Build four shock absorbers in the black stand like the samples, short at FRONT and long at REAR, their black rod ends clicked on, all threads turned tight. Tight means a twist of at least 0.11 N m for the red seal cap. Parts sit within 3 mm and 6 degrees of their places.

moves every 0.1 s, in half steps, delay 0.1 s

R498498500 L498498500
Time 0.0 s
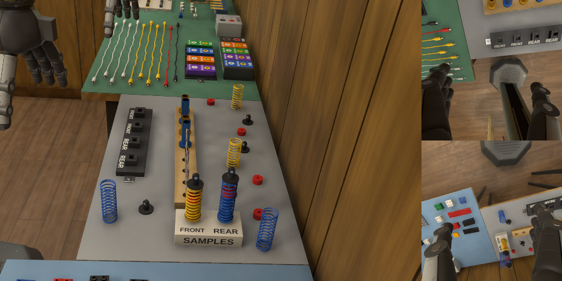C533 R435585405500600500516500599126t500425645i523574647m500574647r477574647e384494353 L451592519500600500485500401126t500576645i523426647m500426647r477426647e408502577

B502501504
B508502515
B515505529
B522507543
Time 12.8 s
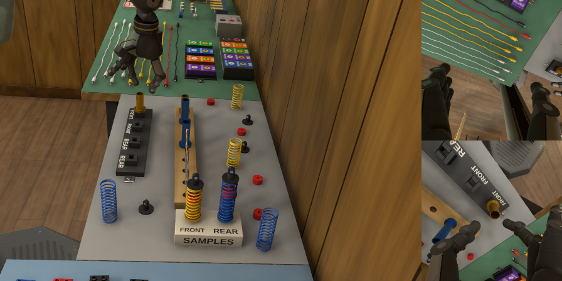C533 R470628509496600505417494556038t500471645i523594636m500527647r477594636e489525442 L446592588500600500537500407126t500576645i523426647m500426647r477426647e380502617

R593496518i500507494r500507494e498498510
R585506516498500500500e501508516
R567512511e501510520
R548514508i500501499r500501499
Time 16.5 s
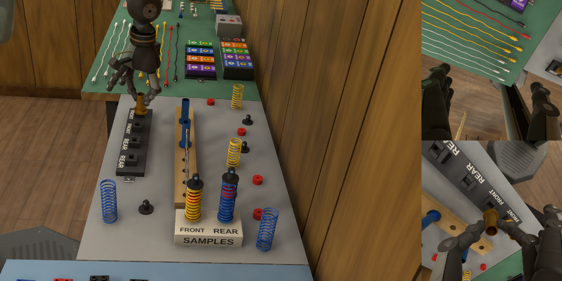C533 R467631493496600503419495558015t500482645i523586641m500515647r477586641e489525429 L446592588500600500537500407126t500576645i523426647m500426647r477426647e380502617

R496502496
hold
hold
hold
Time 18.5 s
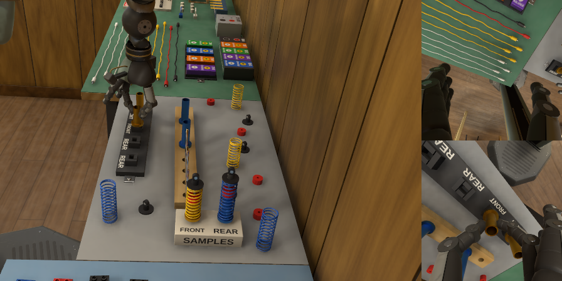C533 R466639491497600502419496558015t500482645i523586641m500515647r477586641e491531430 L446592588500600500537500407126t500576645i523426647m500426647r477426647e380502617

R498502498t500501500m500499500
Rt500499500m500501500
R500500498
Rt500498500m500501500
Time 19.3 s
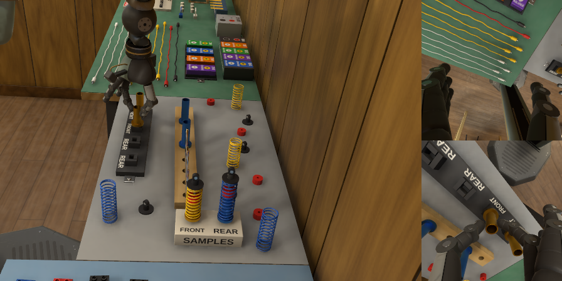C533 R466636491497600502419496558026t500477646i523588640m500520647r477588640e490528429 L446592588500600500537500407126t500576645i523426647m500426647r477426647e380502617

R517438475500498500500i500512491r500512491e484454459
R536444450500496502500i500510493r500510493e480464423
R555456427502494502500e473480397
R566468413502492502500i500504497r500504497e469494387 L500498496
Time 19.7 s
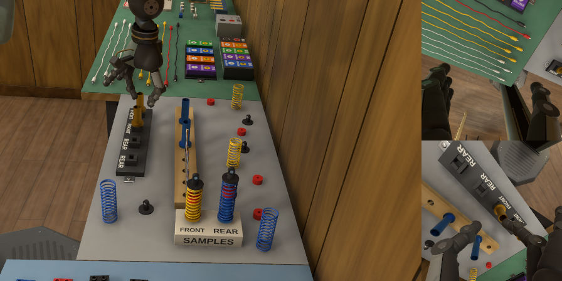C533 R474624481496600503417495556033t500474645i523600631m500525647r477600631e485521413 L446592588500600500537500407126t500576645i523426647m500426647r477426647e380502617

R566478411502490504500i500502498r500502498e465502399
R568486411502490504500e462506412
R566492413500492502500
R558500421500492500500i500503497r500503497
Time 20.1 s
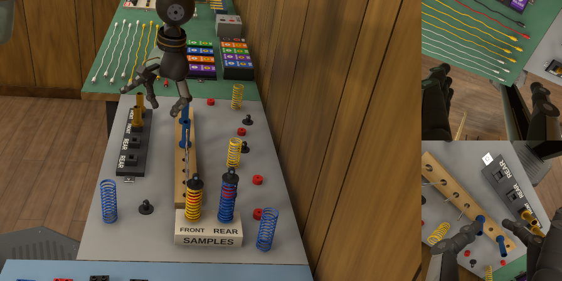C533 R488621462493600505414491550034t500473645i523599632m500525647r477599632e477522392 L446592588500600500537500407126t500576645i523426647m500426647r477426647e380502617

R551506432500494500500i500504496r500504496
R542514444500496502500i500504496r500504496
R530520459500496500500
R517522475
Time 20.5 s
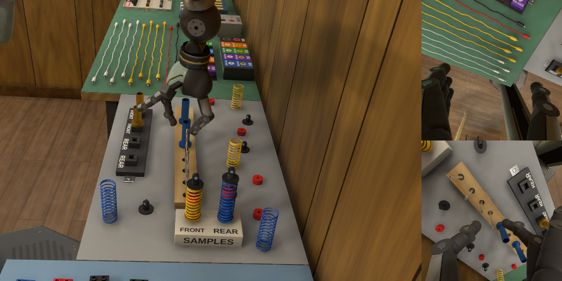C533 R497623450491599505412490547034t500473645i523599632m500525647r477599632e474525385 L446592588500600500537500407126t500576645i523426647m500426647r477426647e380502617

R506518490
R502510496
R500502500500500500500
hold
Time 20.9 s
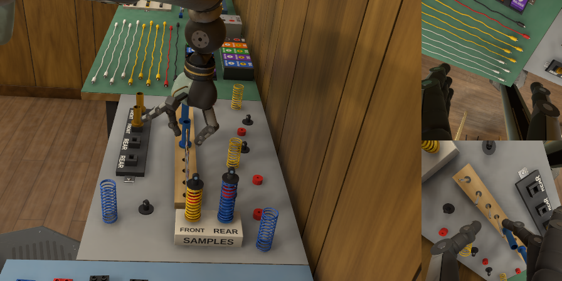C533 R499627448491600505412490546034t500473645i523599633m500525647r477599633e473528384 L446592588500600500537500407126t500576645i523426647m500426647r477426647e380502617

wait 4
R498498502
hold
hold
hold
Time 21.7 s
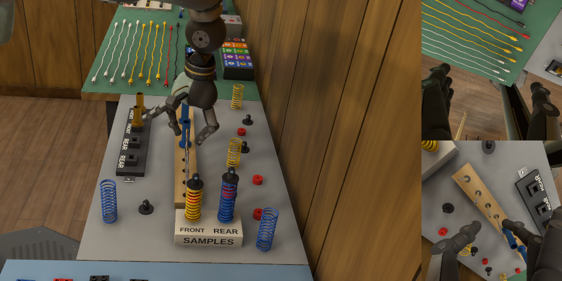C533 R499627448491600505412490546034t500473645i523599633m500525647r477599633e473528384 L446592588500600500537500407126t500576645i523426647m500426647r477426647e380502617

R496516498t500503500m500495499
R496534500t500504500m500494499
R496542500t500504500e512526509
R498542500t500504500m500495500e510528506
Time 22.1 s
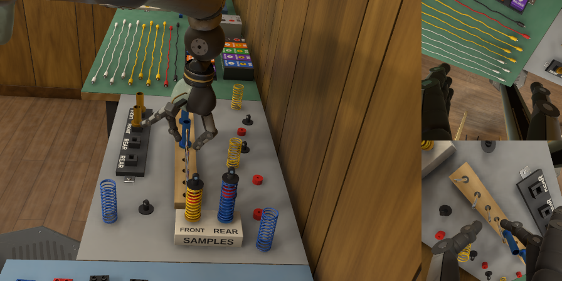C533 R499633448491600505412490546026t500476645i523599633m500520646r477599633e475531385 L446592588500600500537500407126t500576645i523426647m500426647r477426647e380502617

R498534498t500504500m500496500
R498522500t500504500m500496500
R498512500t500504500i500504496m500496500
Rt500504500m500496500e502510500
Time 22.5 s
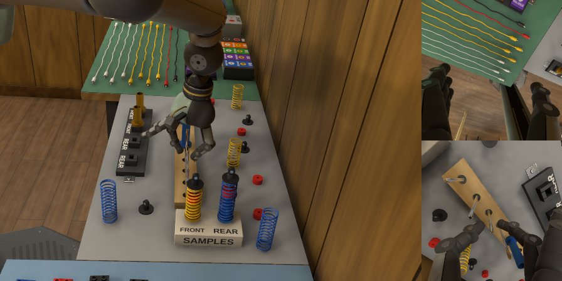C533 R499639448491600505412490546018t500480645i523599633m500516646r477599633e476534385 L446592588500600500537500407126t500576645i523426647m500426647r477426647e380502617

R498500500t500504500m500496500
Rt500504500m500496500
Rt500504500i500504496m500496500
Rt500504500m500496500
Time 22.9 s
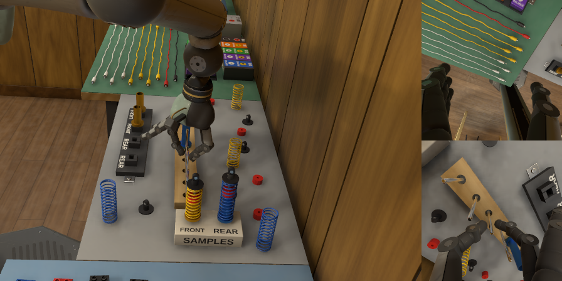C533 R499639448491600505412490546009t500485645i523598633m500511646r477599633e476535385 L446592588500600500537500407126t500576645i523426647m500426647r477426647e380502617

Rt500504500m500496500
R498496498t500504500m500495500
R498484498t500504500m500495500
R498466500t500501500m500499499r500504497
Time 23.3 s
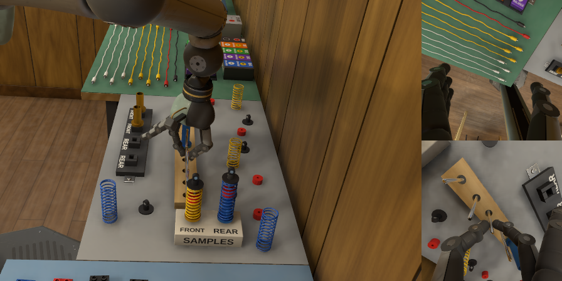C533 R499638448491600505412490546003t500488645i523598633m500508647r477599633e476535385 L446592588500600500537500407126t500576645i523426647m500426647r477426647e380502617

R498446502t500502499i500503498m500495498r500502498
R496430504i500501499m500495497r500499500
R492412508t500504499i500499501m500494498r500497502
R487402521r500494505
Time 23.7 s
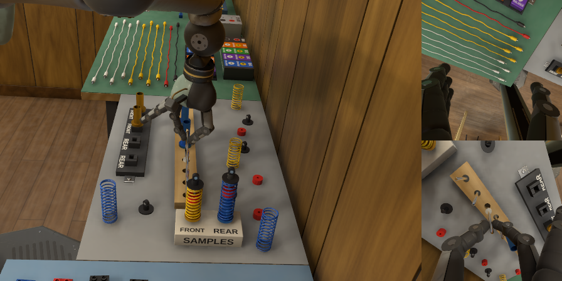C533 R498626449492600505412490546002t500488645i523599632m500507646r477599632e474531383 L446592588500600500537500407126t500576645i523426647m500426647r477426647e380502617

R478400539i500496503e499434526
R468408555i500498502r500494504e504424542
R459424574e510432554
R450448588i500498501r500498501e519446569
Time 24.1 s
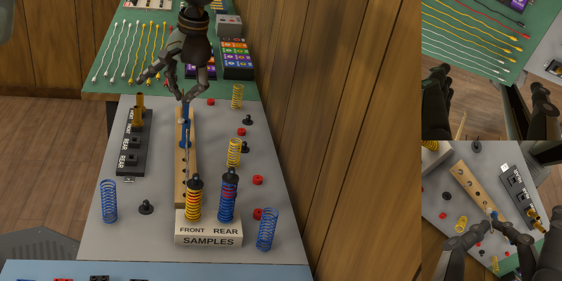C533 R492604461492600505412491546001t500488645i523596635m500507647r477592637e473516390 L446592588500600500537500407126t500576645i523426647m500426647r477426647e380502617

R444472599i500499501r500499501
R445492601
R443510601i500498501
R446522599i500500499
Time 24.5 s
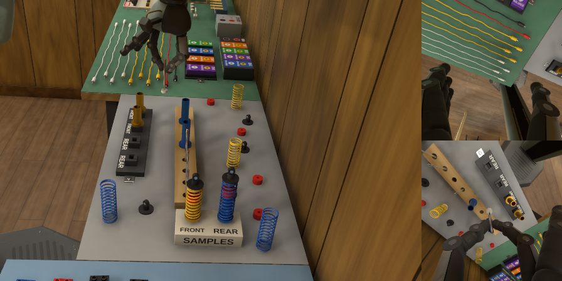C533 R481601483492600504412491546001t500488645i523595636m500507647r477591638e480510408 L446592588500600500537500407126t500576645i523426647m500426647r477426647e381502617

R448530592e527504601
R452536586i500498501e521508599
R457538572
R465538558
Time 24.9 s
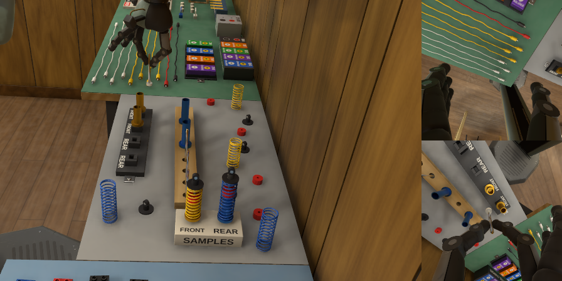C533 R471609502492600504412491546001t500488645i523593636m500507647r477591638e485512429 L446592588500600500537500407126t500576645i523426647m500426647r477426647e380502617

R474534543
R479530533
R487524519
R492518508
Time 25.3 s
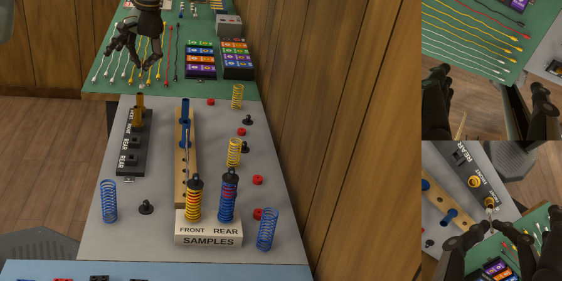C533 R466616510492600504412491546001t500488645i523591638m500507647r477591638e487516440 L446592588500600500537500407126t500576645i523426647m500426647r477426647e380502617

R498510502
hold
hold
hold
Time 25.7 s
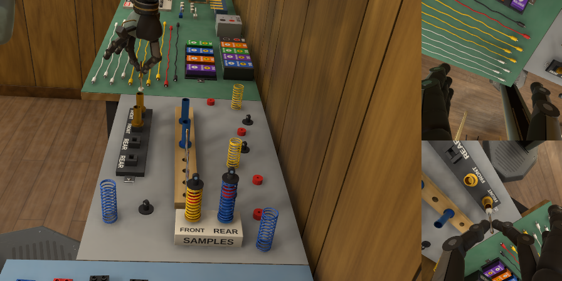C533 R466618511492600505412491546001t500488645i523591638m500507647r477591638e487517440 L446592588500600500537500407126t500576645i523426647m500426647r477426647e380502617

hold
hold
R498498494
hold
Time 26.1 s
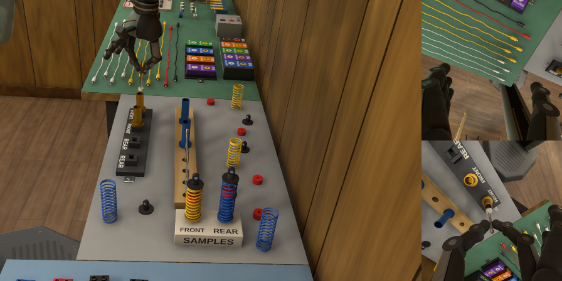C533 R466618510492600505412491546001t500488645i523591638m500507647r477591638e487517440 L446592588500600500537500407126t500576645i523426647m500426647r477426647e380502617

hold
hold
R498502496498500502500
R498504494
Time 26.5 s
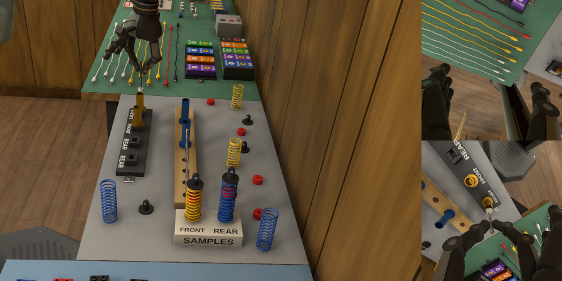C533 R466618510492600505412491546001t500488645i523591638m500507647r477591638e487517440 L446592588500600500537500407126t500576645i523426647m500426647r477426647e380502617

R496506492
R496506494498500500500
R498506496
R498508496
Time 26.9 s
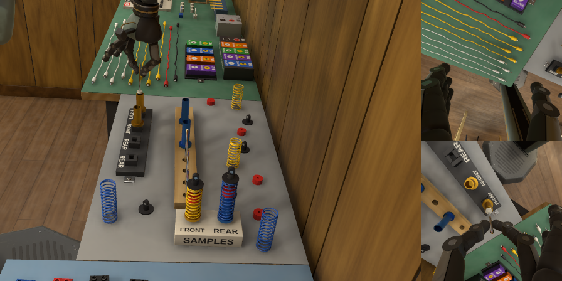C533 R466619509491600503412490546001t500488645i523591638m500507647r477591638e487518441 L446592588500600500537500407126t500576645i523426647m500426647r477426647e380502617

R500508496
R500506498
R500504498
hold
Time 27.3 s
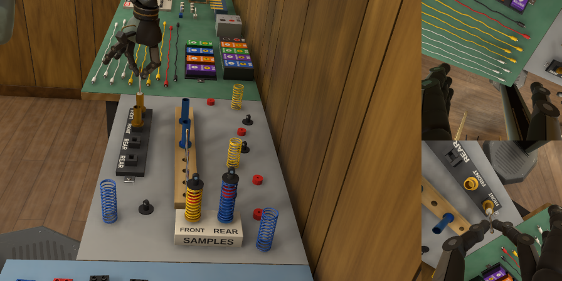C533 R466621509491600503412490546001t500488645i523591638m500507647r477591638e488519441 L446592588500600500537500407126t500576645i523426647m500426647r477426647e380502617

hold
R498498498
R498500498
R498508498
R498518498e502506506
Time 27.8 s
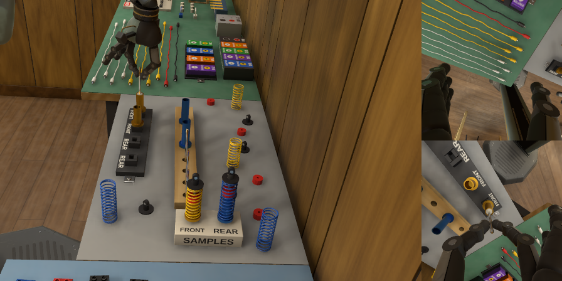C533 R466621509491600503412491546001t500488645i523591638m500507647r477591638e488519441 L446592588500600500537500407126t500576645i523426647m500426647r477426647e380502617

R498526498
R498530498
R498528496498500500500
R500522498
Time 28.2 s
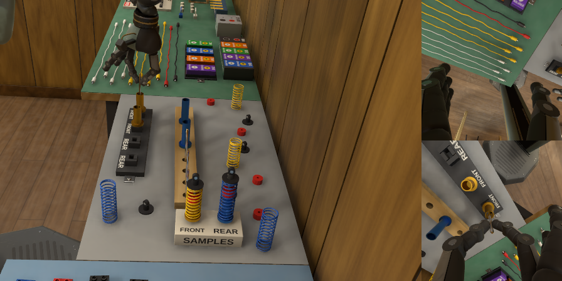C533 R466628509491600503412491546001t500488645i523591638m500507647r477591638e488523443 L446592588500600500537500407126t500576645i523426647m500426647r477426647e380502617

R498516498
R498510498
R498504498
hold
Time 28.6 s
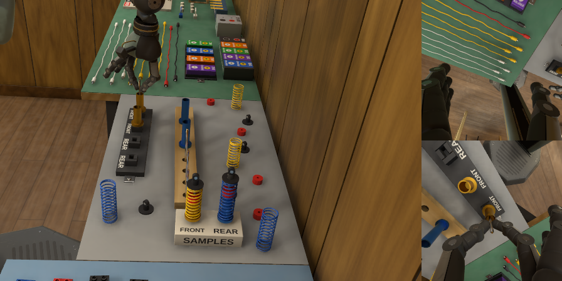C533 R466631509491600502412491546001t500488645i523591638m500507647r477591638e489525444 L446592588500600500537500407126t500576645i523426647m500426647r477426647e380502617

hold
R500500498t500502499m500497499
R500502498t500499500m500499500
Rm500501500
R498498496t500499500
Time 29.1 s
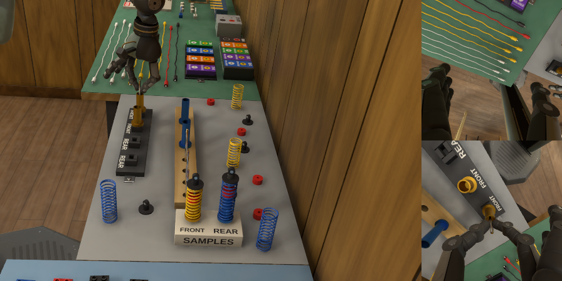C533 R466631509491600502412491546003t500488645i523591638m500508647r477591638e489525444 L446592588500600500537500407126t500576645i523426647m500426647r477426647e380502617

Rt500499500m500501500
R500494498t500498500m500502500
R500480498t500495500i500501500m500505500r500501500
R500462496t500492500i500506496m500509500r500506496
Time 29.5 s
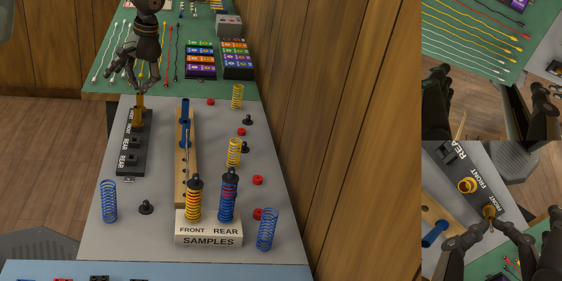C533 R466629509491600502412491546007t500486645i523592637m500510647r477591638e489524444 L446592588500600500537500407126t500576645i523426647m500426647r477426647e380502617

R505442484t500491500i500508494m500511500r500508494
R512434463t500494500i500508494r500506495e490456450
R527448431i500506495r500504496e490464420
R540468400500502500500i500504497r500504497e489482392
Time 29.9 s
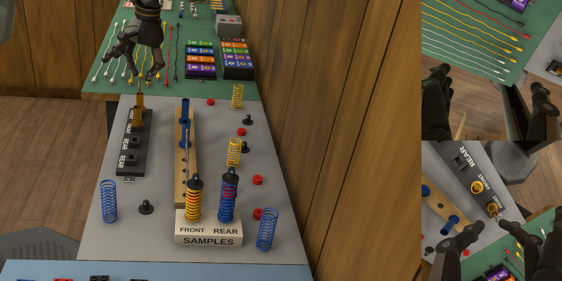C533 R469617502491600502412491546024t500478645i523601631m500520647r477597634e487516432 L446592588500600500537500407126t500576645i523426647m500426647r477426647e380502617

R547482386e484496379
R547490384500502500500i500502498e478506379
R547496384500504500500i500501499r500504496e471512383
R547500386500504500500r500504496e465518387
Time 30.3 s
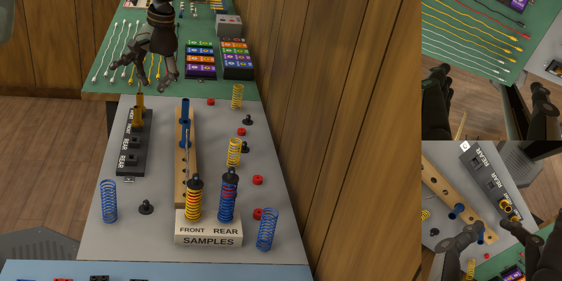C533 R479615477491600503413490548026t500478645i523602630m500521647r477599632e482517405 L446592588500600500537500407126t500576645i523426647m500426647r477426647e380502617

R547502386500504498500e459522396
R547506386e456526406
R545512388500502498500e454534416
R545516390500504498500e452536422
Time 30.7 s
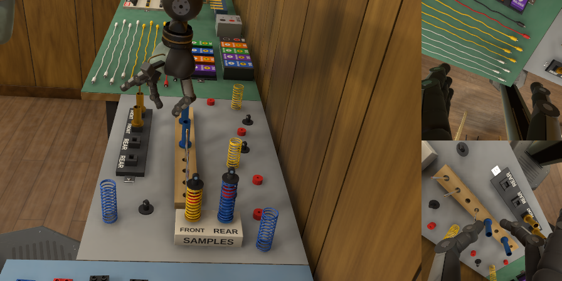C533 R488616455491600504414490550026t500478645i523602629m500521647r477599633e474521388 L446592588500600500537500407126t500576645i523426647m500426647r477426647e380502617

R543518396e457534436
R538522406e466530454
R531526427500502498500
R524530445
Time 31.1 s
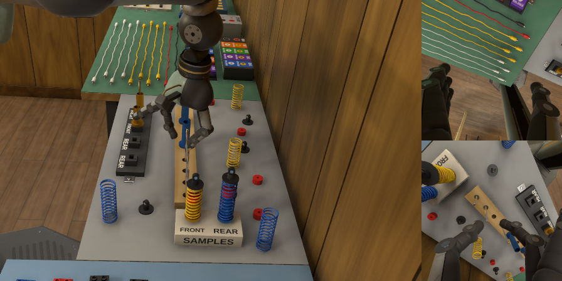C533 R497621433491599505415490551026t500478645i523602629m500521647r477599633e464529373 L446592588500600500537500407126t500576645i523426647m500426647r477426647e380502617

R513528467
R505522484
R500512494
hold
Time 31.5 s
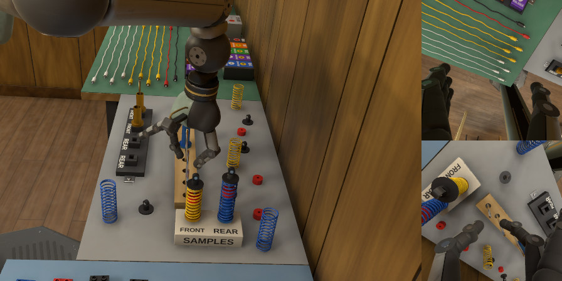C533 R500627427492600505415490552026t500478645i523602629m500521647r477599633e461533369 L446592588500600500537500407126t500576645i523426647m500426647r477426647e381502617

hold
hold
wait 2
R498498504
hold
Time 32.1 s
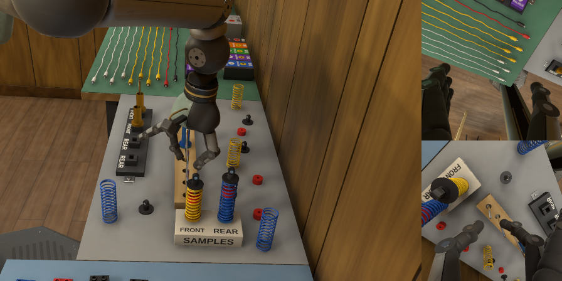C533 R500627427492600505415490552026t500478645i523602629m500521647r477599633e461533369 L446592588500600500537500407126t500576645i523426647m500426647r477426647e381502617

hold
R498496502
hold
R498498500
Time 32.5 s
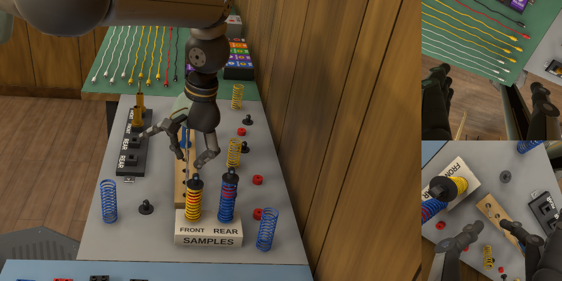C533 R500627427492600505415490552026t500478645i523602629m500521647r477599633e462533370 L446592588500600500537500407126t500576645i523426647m500426647r477426647e381502617

R496508500t500505500m500495500
R496524500t500506500m500494500
R496536500t500506500m500494500
R496542500t500506499m500494499e510516508
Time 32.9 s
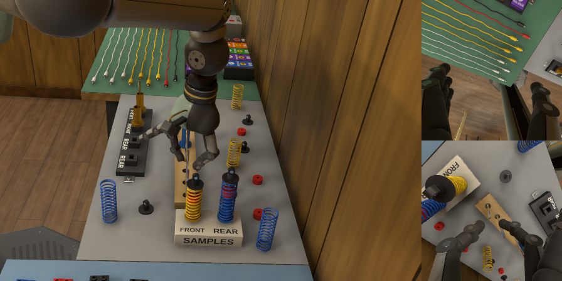C533 R500629427492600505415490552020t500480645i523602629m500518647r477599633e462534370 L446592588500600500537500407126t500576645i523426647m500426647r477426647e381502617

R498540500t500506499m500494499e510520506
R498528500500500500500t500506500m500494500e508516504
R498516500t500505500m500495500e506510504
R496508500t500505500m500495500e502510500
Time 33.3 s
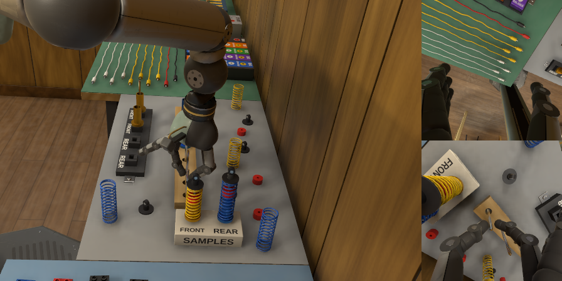C533 R500638427492600505415490552007t500487645i523602629m500511647r477599633e464537371 L446592588500600500537500407126t500576645i523426647m500426647r477426647e381502617

Rt500505500m500494500e502508502
R498498500t500502499m500496498r500504497
Rt500502498i500497503m500494497r500502499
Rt500502498i500495504r500499500
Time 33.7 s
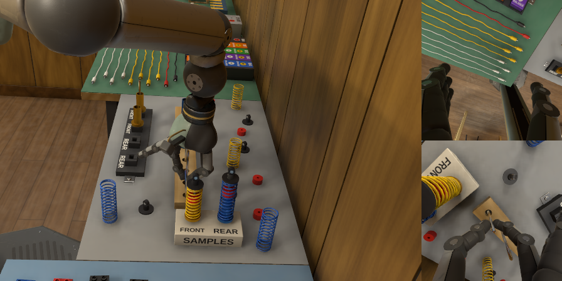C533 R500639427492600505415490552001t500490645i523602629m500509647r477600632e464539371 L446592588500600500537500407126t500576645i523426647m500426647r477426647e380502617

R498490500i500495504m500495498r500497503
R498474500i500496503m500496498r500497502
R498454500i500495504
R496438502i500495504
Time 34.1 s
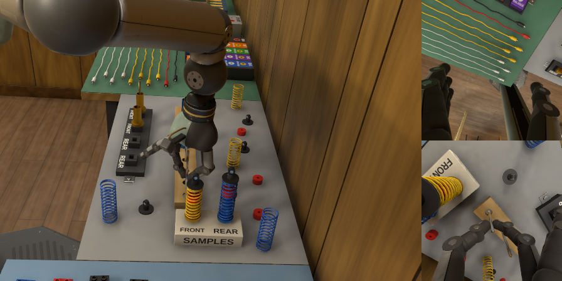C533 R500635427492600505415490552001t500489645i523597634m500508647r477596635e463538370 L446592588500600500537500407126t500576645i523426647m500426647r477426647e380502617

R494418508r500496503e494472498
R491402516e498462506
R481396533e505450516
R470400551e511442526
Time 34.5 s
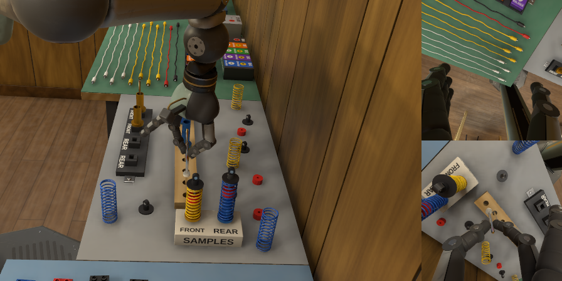C533 R498617430492600505415490552001t500489645i523592637m500508646r477593637e461531370 L446592588500600500537500407126t500576645i523426647m500426647r477426647e380502617

R461418570e520438539
R452442586e524432551
R448464598e531434563
R445484605e537444572
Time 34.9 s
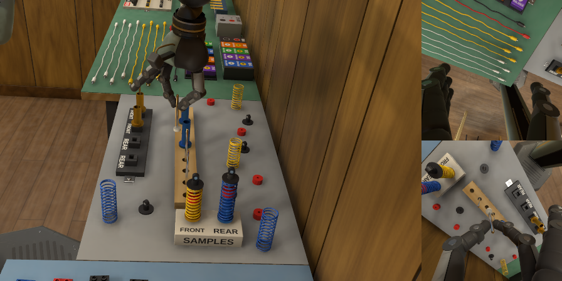C533 R490601446492600505415491552001t500489645i523592638m500508646r477592638e466517379 L446592588500600500537500407126t500576645i523426647m500426647r477426647e381502617

R443502605e542460580
R443516603e544472586
R445528601502500502500e550492592
R448536596e552508594
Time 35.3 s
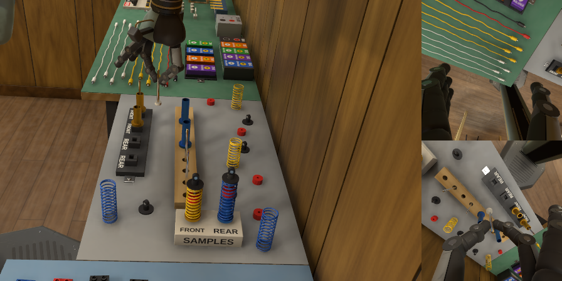C533 R479603469492600504415492552001t500489645i523592638m500508646r477592638e475510398 L446592588500600500537500407126t500576645i523426647m500426647r477426647e381502617

R454540586e544514592
R461540572e534514583
R469538557
R474534543
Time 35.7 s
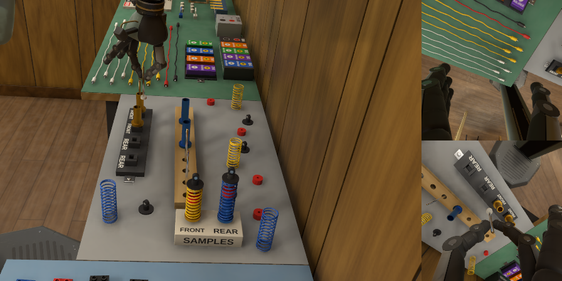C533 R470611486492600504415491552001t500489645i523592638m500508646r477592638e483512417 L446592588500600500537500407126t500576645i523426647m500426647r477426647e380502617

R481528529
R491522514
R494514504
R498506500
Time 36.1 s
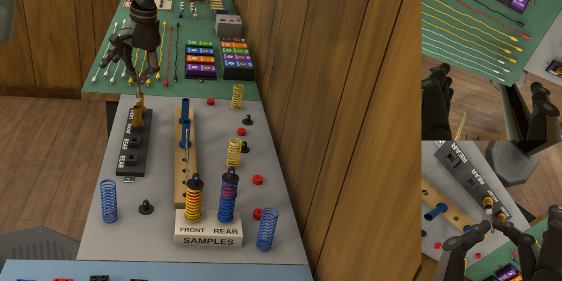C533 R467617492492600505415491552001t500489645i523592638m500508646r477592638e486515423 L446592588500600500537500407126t500576645i523426647m500426647r477426647e380502617

R498502498
R498500498
hold
hold
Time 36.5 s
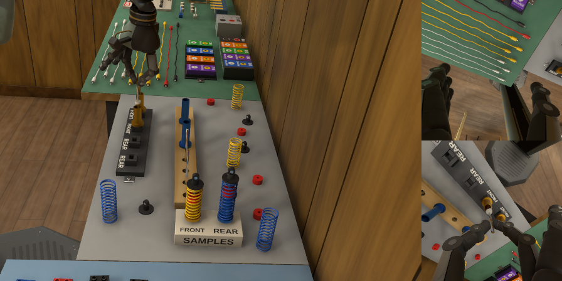C533 R466618492492600505415491552001t500489645i523592638m500508646r477592638e486516423 L446592588500600500537500407126t500576645i523426647m500426647r477426647e380502617

hold
hold
R498500496
hold
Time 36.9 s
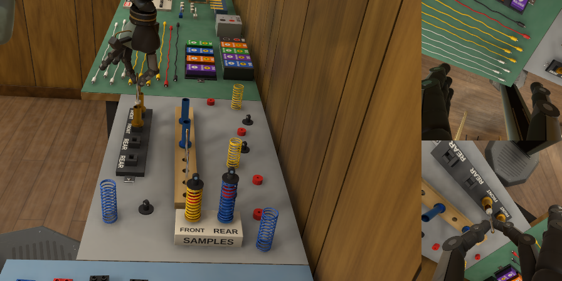C533 R467618492492600505415491552001t500489645i523592638m500508646r477592638e486515423 L446592588500600500537500407126t500576645i523426647m500426647r477426647e380502617

R500498496
hold
hold
R498502496498500502500
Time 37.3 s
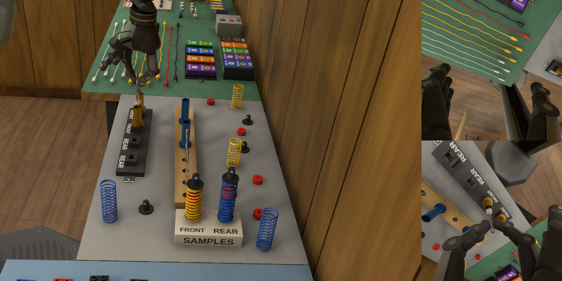C533 R467618492492600505415491552001t500489645i523592638m500508646r477592638e486516422 L446592588500600500537500407126t500576645i523426647m500426647r477426647e380502617

R498506496496500504500
R500508496496500504500
R500506496
R500506496
